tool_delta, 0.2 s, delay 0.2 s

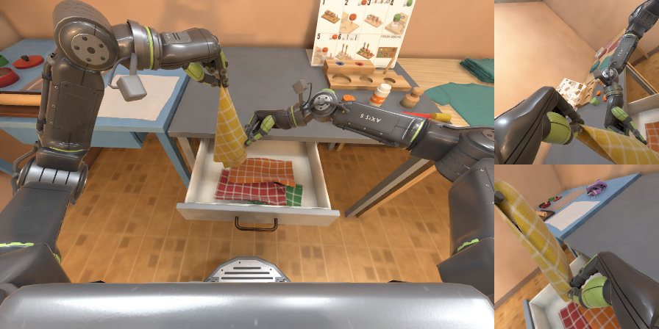R -2 393 370, -68 52 -52, -54 11 83, 0, tips 14 38 125, 22 50 125, 8 50 125, -10 43 56, -22 42 51. L -53 218 376, 37 85 37, -81 49 -32, 0, tips 9 -41 124, 18 -48 125, 6 -45 63, -10 -43 56, -22 -42 51. Base. Head 0 54. Camera 1310, 0 82 58, 100 0 0

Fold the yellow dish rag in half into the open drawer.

R500500500t504531487i497485493m496488493r500501500l500500500 L500500500t508478491i503522489m500500501r500500500l501501501 B500500500 E501500
